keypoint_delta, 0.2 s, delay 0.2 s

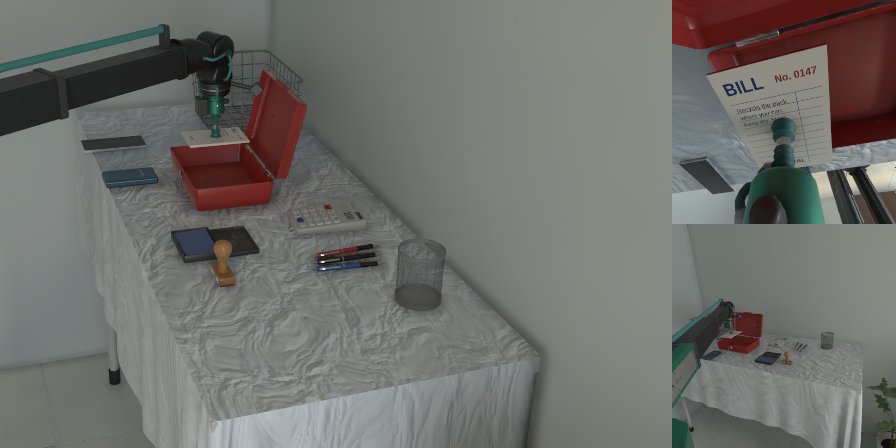R -233 723 1965, 0 100 -1, 36 -1 -93, 0. Camera 815, 2 43 90, 100 -4 0

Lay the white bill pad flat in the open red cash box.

R500505500500500500500501500
